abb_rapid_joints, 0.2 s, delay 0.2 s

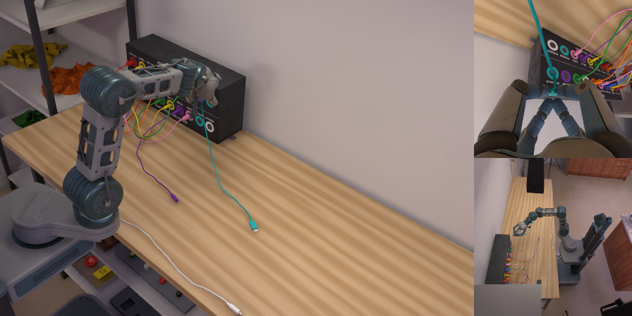R joints 58 -53 9 101 -29 23 -57, 672 -40 251, 67 38 -64, 4 84 55, 13, tips 0 -22 156, 21 0 156, 0 11 151, -10 0 152. Torso joints 573. Base. Camera -324 -940 1026, 63 48 -62, 64 -77 5
MoveAbsJ [58.4,-52.7,8.9,101.0,-29.1,22.7,-57.1], vmax, fine, tool0;
g_MoveTo 13.4;
Set_thumb [0.0,-21.8,156.4];
Set_index [20.8,0.0,156.3];
Set_middle [0.0,10.7,151.4];
Set_ring [-10.5,0.0,151.5];
Set_torso [572.6];
Set_base [0.0,0.0,0.0];

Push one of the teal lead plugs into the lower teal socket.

MoveAbsJ [49.5,-66.2,1.2,126.3,2.1,2.8,-43.0], vmax, fine, tool0;
g_MoveTo 0.0;
Set_thumb [0.0,-4.0,146.8];
Set_index [-6.5,-2.0,139.7];
Set_middle [0.0,-5.1,141.2];
Set_ring [5.3,0.0,141.3];
Set_base [-0.1,0.0,0.0];
